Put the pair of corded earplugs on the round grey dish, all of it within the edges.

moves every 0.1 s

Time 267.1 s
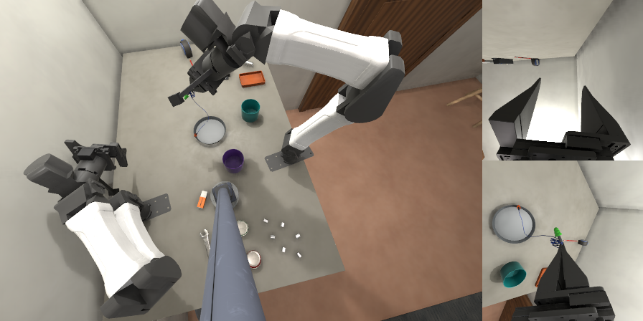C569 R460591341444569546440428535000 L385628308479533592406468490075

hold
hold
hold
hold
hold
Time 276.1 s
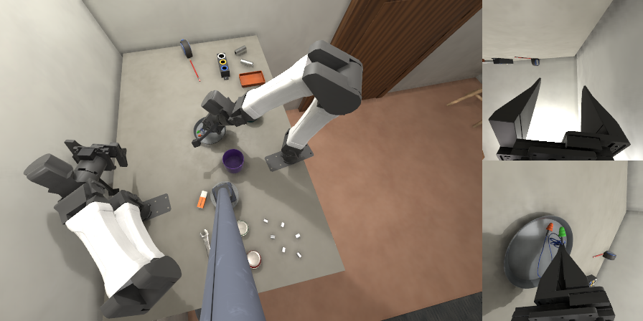C569 R455645342443568546441428535000 L385628308479533592406468490075

R500500500500500500510
R503494496500500500505
hold
R500499500
hold
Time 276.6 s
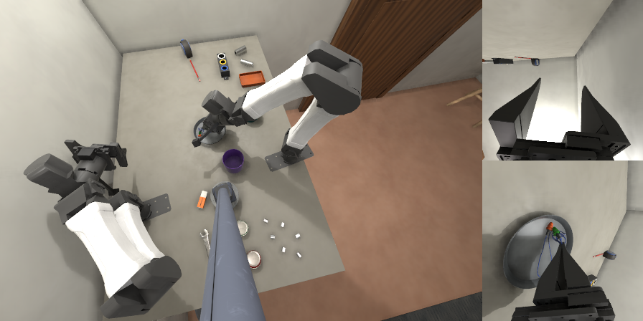C569 R456645342443568546441428535001 L385628308479533592406468490075

R500500500500500500497
hold
R500499500500500500505
hold
R500500500500500500497
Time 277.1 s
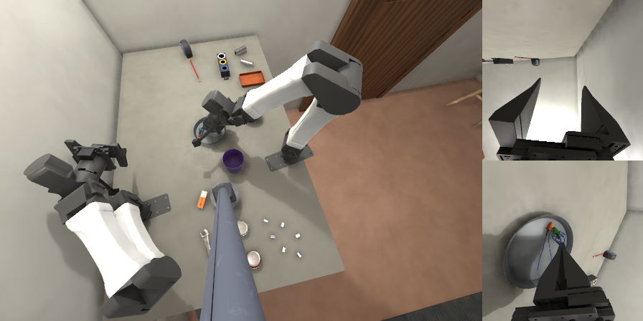C569 R456645342443568546441428535001 L385628308479533592406468490075

hold
R500499500500500500518
hold
hold
hold
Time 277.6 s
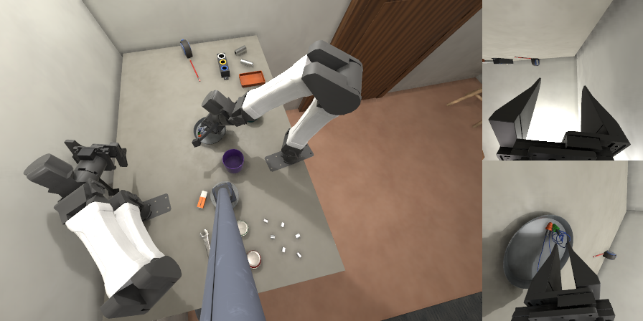C569 R456645342444569546441428535018 L385628308479533592406468490075

R502498498
R505494495
R510487492
R516479487
R520471484500500499510
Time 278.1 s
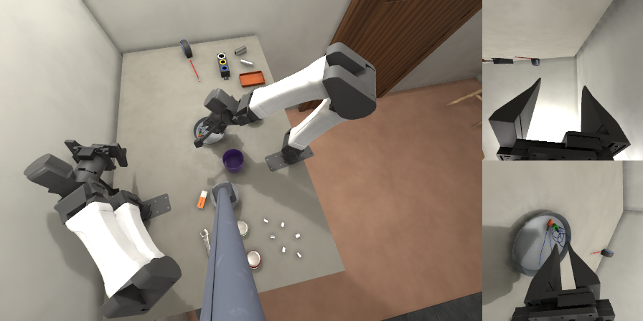C569 R460639338443568546441427535019 L385628308479533592406468490075

R522463483
R522458482500501500512
R523455481
R522459483
R519466487
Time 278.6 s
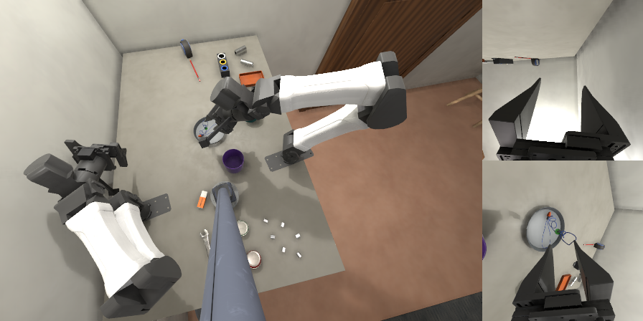C569 R468621331443568546441427535040 L385628308479533592406468490075

R513478492
R507489497
hold
hold
hold
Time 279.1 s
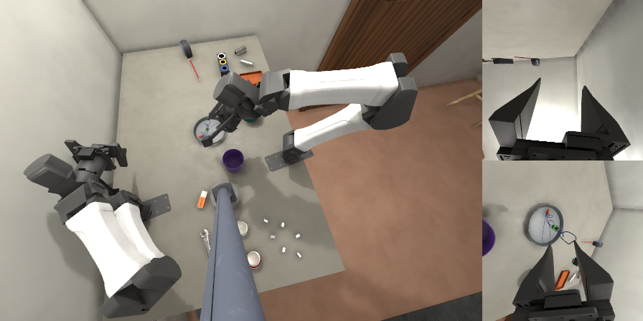C569 R472616328443569546440428535040 L385628308479533592406468490075

hold
hold
hold
hold
R501499500
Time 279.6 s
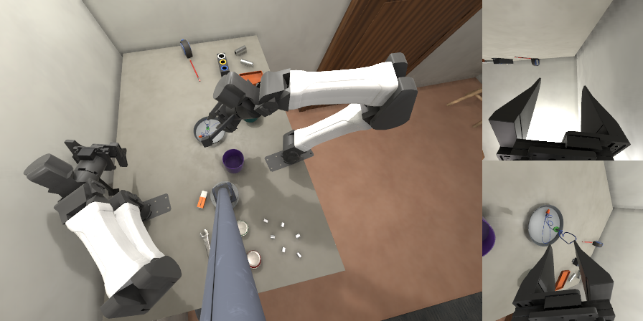C569 R472616328443569546440428535040 L385628308479533592406468490075

hold
hold
hold
hold
hold
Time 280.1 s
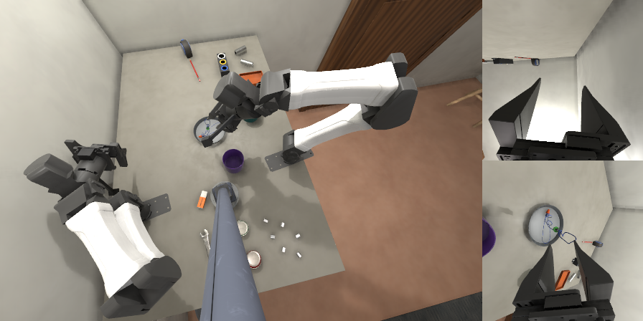C569 R472616328443569546440428535040 L385628308479533592406468490075

hold
hold
R500500503500499500500 L507496504498505499500
R499501506500498499507 L516492509496511499493
R497502508500496499500 L527488513493519499500
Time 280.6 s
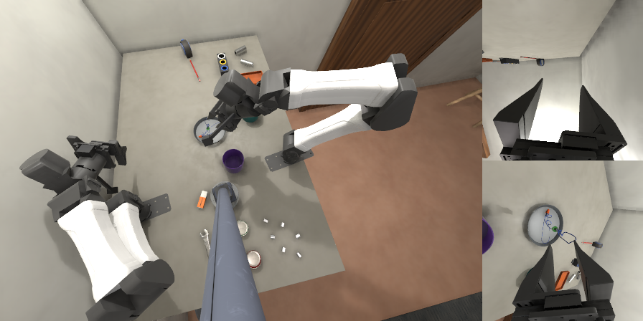C569 R472616329443569545440428534040 L387626310485535592405469496068

R497503511500496499511 L535487516491524499496
R496504512501495499500 L539485517489527499500
R496505513501495499505 L540486518488528499495
R496505513501494499500 L541487519488528499500
R497505513500494499504 L541491519488527500495
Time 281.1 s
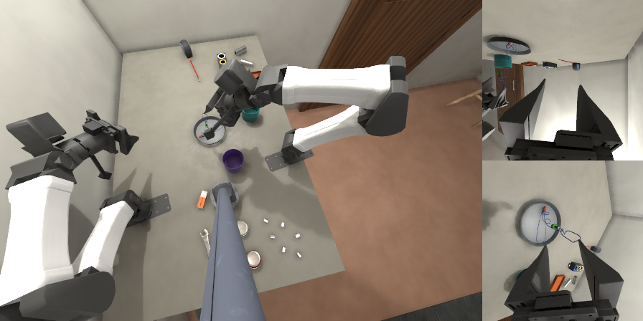C569 R470618336441570541436429528060 L406618320526550583413474543054

R497505512500494499500 L543492520488527501500
R497505512501495499504 L545495521488527501495
R497505512501495499500 L546498522487527501500
R497505512501494499506 L547502523487526502495
R497505512501494499500 L548506524487526503500
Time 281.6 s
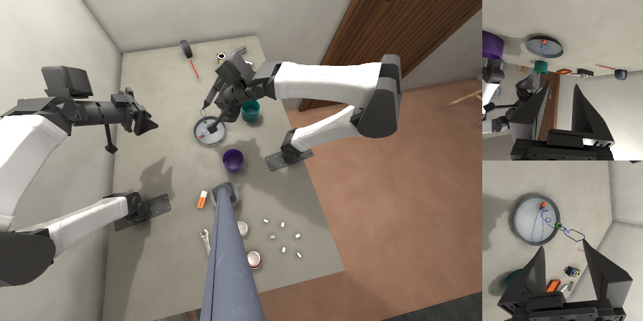C569 R469621341439571536432430522070 L427616332555563554441484579044

R497504513501495500500 L548510524487525503494
R497503511500496500500 L548515522488524503500
R497501508500496500500 L547520519489522502500
L539520514490518502500
R498499502 L528517509492513502500
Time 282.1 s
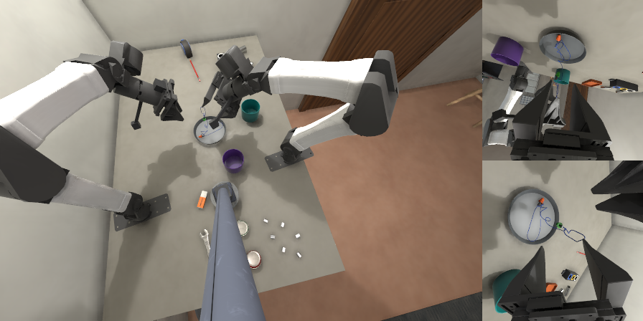C569 R468622345438571533430431518070 L448624342566572521472497596038

L516511504
R499499501 L507506501498503500497
L502502500499501500497
L501500500
L500500500500501500500
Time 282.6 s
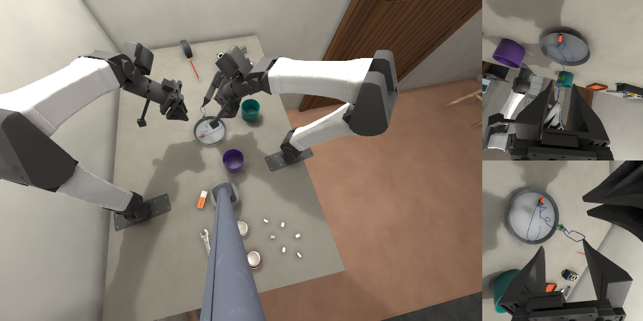C569 R468622345438571533430431518070 L450626343566573517475500597035

hold
hold
hold
hold
hold
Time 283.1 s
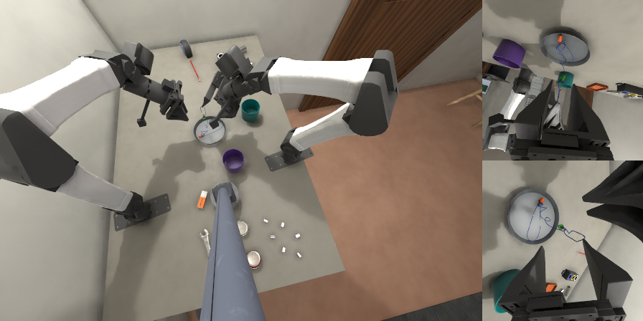C569 R468622345438571533430431518070 L450626343566573517476500597035

L506503501500500497497
L511506503501500494496
L518511506502500490500
L524515507503500488500
L527516507503501486500
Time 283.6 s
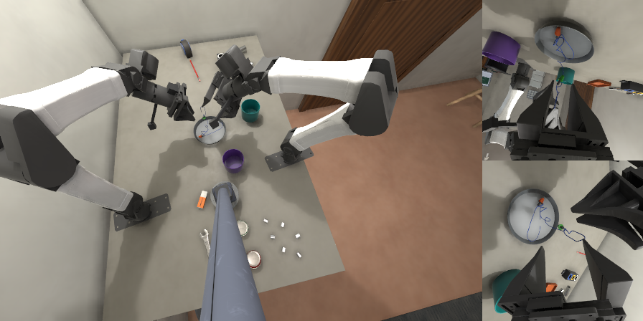C569 R468622345438571533430431518070 L457630345574564519475499597031

L526515506503501486500
L522512505502501488500
L517510504501500491500
L510506502
hold
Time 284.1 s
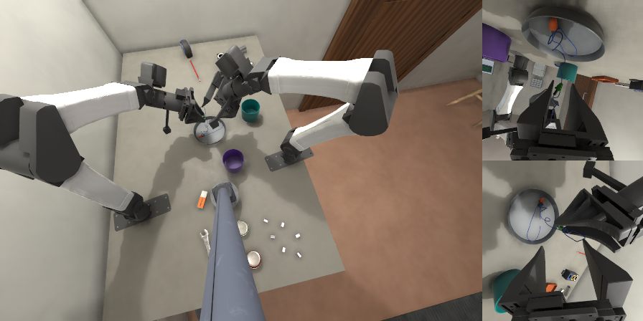C569 R468622345438571533430431518070 L465635348583552521476500597031

hold
L502501499500501499497
L502501499500501499496
L501500499500500499497
hold
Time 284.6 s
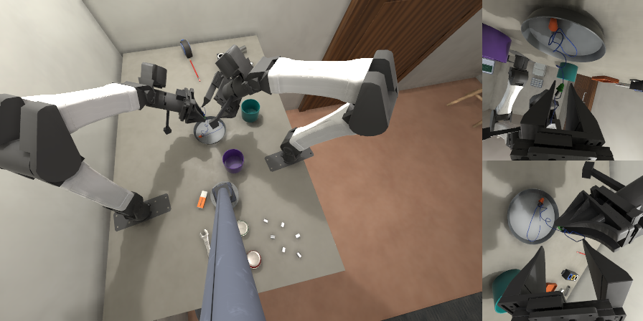C569 R468622345438571533430431518070 L465635348583552521476500597025

L501500499499500500497
hold
L501499500500500500497
hold
L500500500500500499497
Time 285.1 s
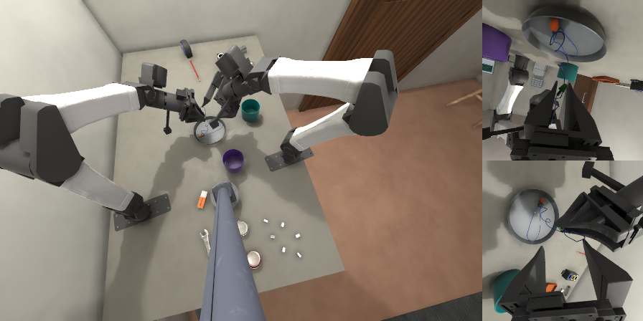C569 R468622345438571533430431518070 L465635348583552521476500597016

hold
L501500499500501500497
hold
L500500500500500500497
L500500500
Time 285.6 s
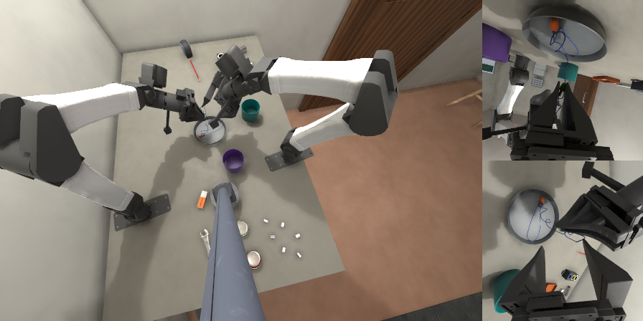C569 R468622345438571533430431518070 L465635348583552521476500597012

hold
hold
hold
R502496500
R506492499
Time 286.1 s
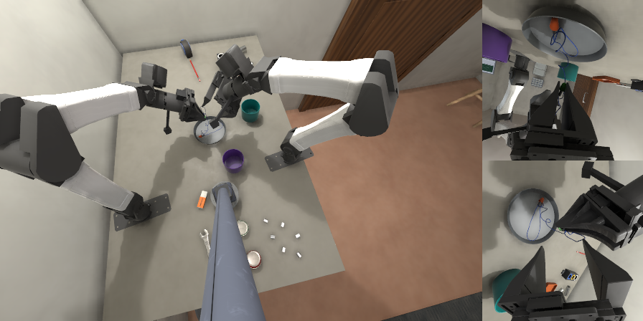C569 R469622345438571533430431518070 L465635347583552521476500597011

R511487498
R514484497
R516483496
R516482495
R516483495
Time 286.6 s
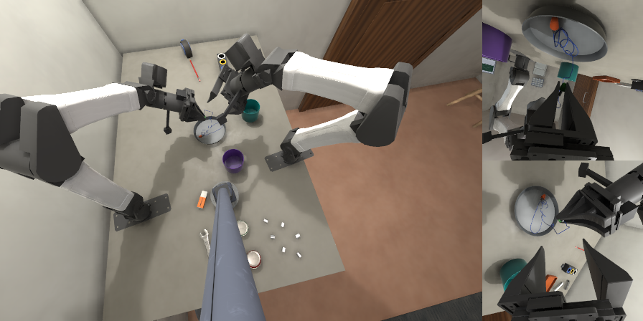C569 R476615344438571533430431518070 L465635347583551521476500597011

R516484496
R513486497
R510489497
hold
R503497498
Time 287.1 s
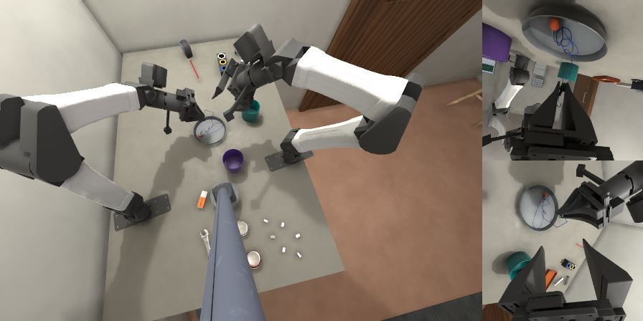C569 R480610343438571533430430518070 L465635347583551521476500597011

hold
hold
hold
L499504497499500503500
L498509494498500506500
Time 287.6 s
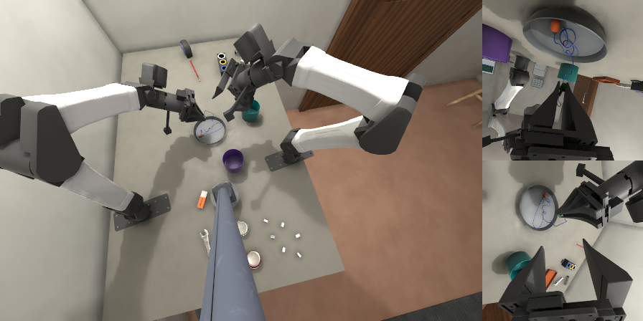C569 R480610343438571533431430518070 L465636347582553520476500597011

L497514490497500511500
L496517487497500514500
L496519487497500515500
L496519488497499513500
L497520490497500512500
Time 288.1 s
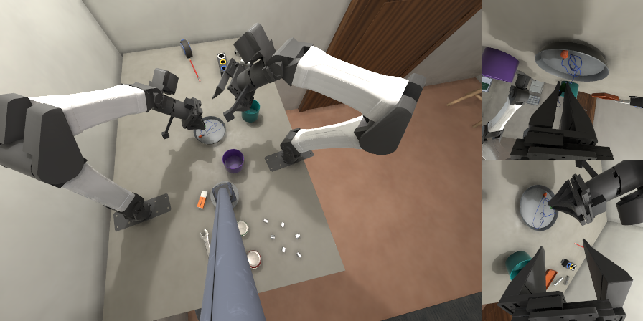C569 R480610343438571533431430518070 L464643341570569517476500597011

L498520491498500510500
L499520493498500509500
L500519495498500508500
L500516497499500506500
L500513499499499504500
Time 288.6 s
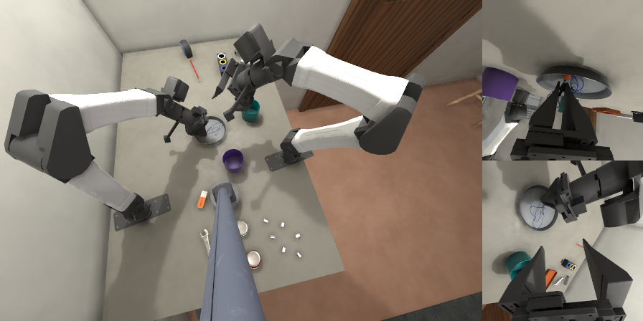C569 R480609343438571533431430518070 L464651338561578514477500597011

hold
hold
L500502500
hold
hold
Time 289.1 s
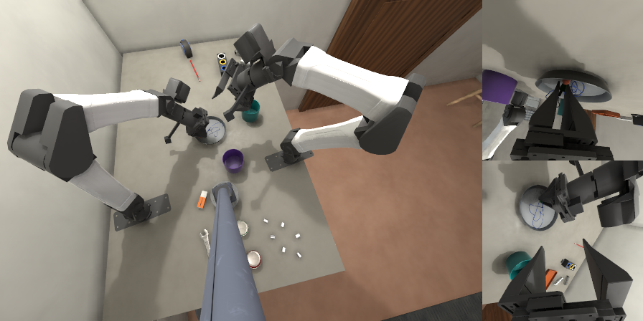C569 R480609343438571533431430518070 L464652338560579514476500597011

hold
L500501501500500501513
hold
hold
hold
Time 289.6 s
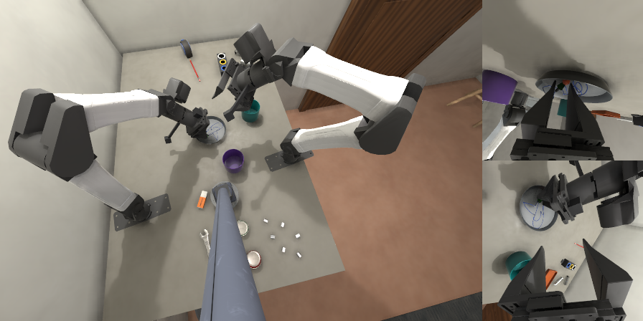C569 R480609343438571533431430518070 L464653338560579514476500597024

L499500500
L495496500
L491490499
L484479496501500499500
L477471494501500498507
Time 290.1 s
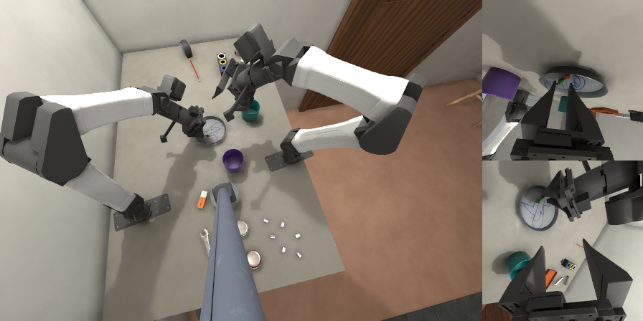C569 R480609343438571533431430518070 L460647338560578515476500597025

L468464491501500496500
L461461488501500494509
L457459487502501493500
L457459487502501492500
L464465488501501493500
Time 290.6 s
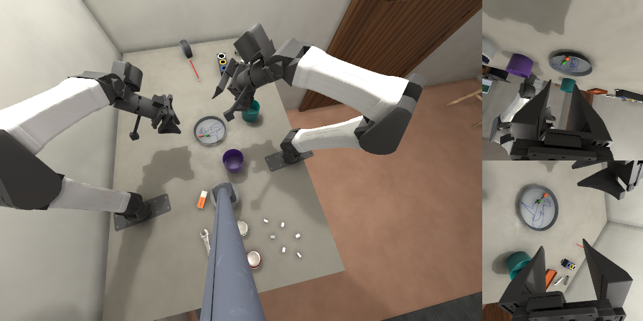C569 R480609343438571533431430518070 L441630333567572517476500597040

L473473490501500495500
L485484494
L494493497
hold
hold
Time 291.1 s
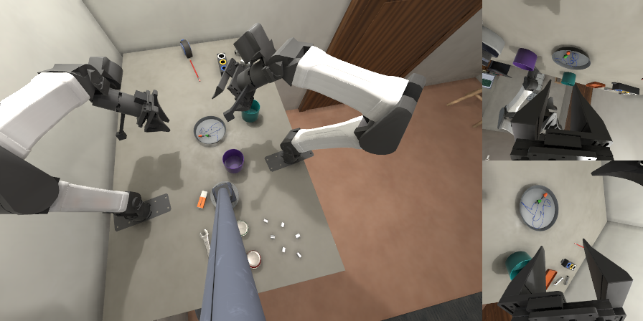C569 R480609343438571533431430518070 L435625331569570517475500597040

hold
hold
hold
hold
hold
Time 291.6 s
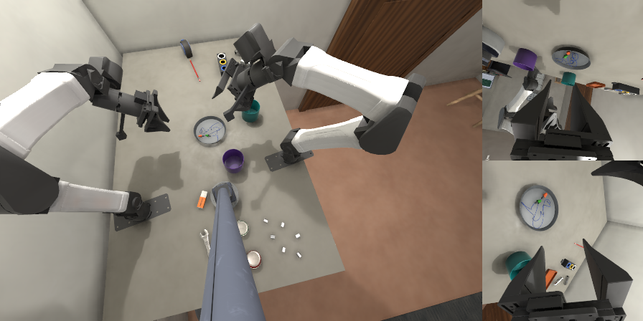C569 R480609343438571533431430518070 L435625331569570517475500597040

hold
hold
hold
hold
hold
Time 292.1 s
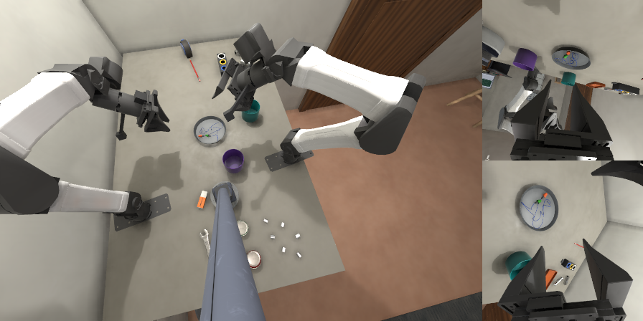C569 R480609343438571533431430518070 L435625331569570517475500597040

done
